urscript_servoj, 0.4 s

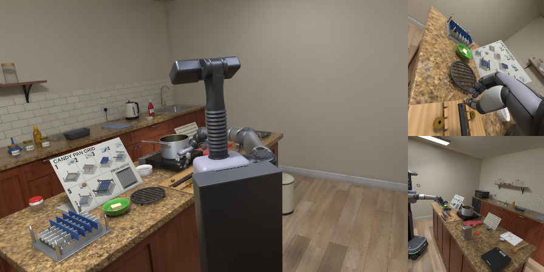R joints 98 20 76 55 -36 -60 -64, 596 31 140, 0 16 -99, 9 98 16, 8, tips 13 29 104, 20 50 105, 5 50 106, -8 34 55. Torso joints 826. Base. Camera -768 248 657, 94 -24 -26, -26 -96 -8
servoj([1.7095, 0.3520, 1.3191, 0.9634, -0.6313, -1.0452, -1.1214])
rq_move(231)
set_thumb([0.013, 0.029, 0.104])
set_index([0.020, 0.050, 0.105])
set_middle([0.005, 0.050, 0.106])
set_ring([-0.008, 0.034, 0.055])
set_torso([0.826])
set_base([0.000, 0.000, 0.0000])

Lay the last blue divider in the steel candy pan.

servoj([1.7543, 0.4588, 1.2299, 1.0740, -0.6745, -0.8589, -0.9344])
rq_move(213)
set_thumb([0.013, 0.026, 0.105])
set_index([0.020, 0.053, 0.106])
set_middle([0.005, 0.053, 0.106])
set_ring([-0.008, 0.034, 0.054])
set_base([0.000, 0.000, -0.0004])
